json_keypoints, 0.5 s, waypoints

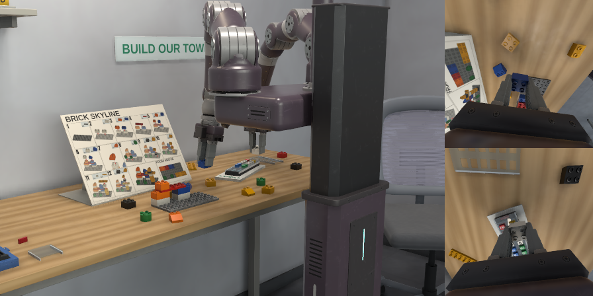R 503 -376 857, 1 0 -100, -97 -22 -1, 31. L 413 -24 879, 2 18 -98, -100 2 -1, 31. Base. Camera -878 1127 1261, 71 -68 -19, -69 -72 -1
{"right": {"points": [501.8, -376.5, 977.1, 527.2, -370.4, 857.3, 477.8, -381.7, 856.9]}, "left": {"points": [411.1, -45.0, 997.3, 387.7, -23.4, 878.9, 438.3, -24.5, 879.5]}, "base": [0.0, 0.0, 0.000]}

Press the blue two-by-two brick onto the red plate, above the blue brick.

{"right": {"points": [502.8, -376.9, 976.3, 513.3, -374.2, 856.4, 493.8, -378.6, 856.2]}, "left": {"points": [412.4, -45.6, 996.7, 404.1, -24.1, 878.5, 424.1, -24.5, 878.7]}, "base": [-85.8, 70.8, 0.002]}
